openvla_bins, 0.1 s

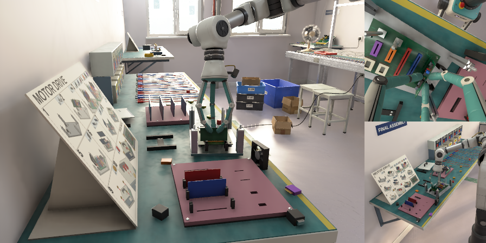R 97 23 866, 1 100 8, 0 8 -100, 13, tips 0 -12 200, 11 7 199, -11 7 199. Base. Camera 361, -1 -95 -32

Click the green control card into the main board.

128 128 128 128 128 128 8 128 128 128 127 127 128 129 127 128 128 128 128
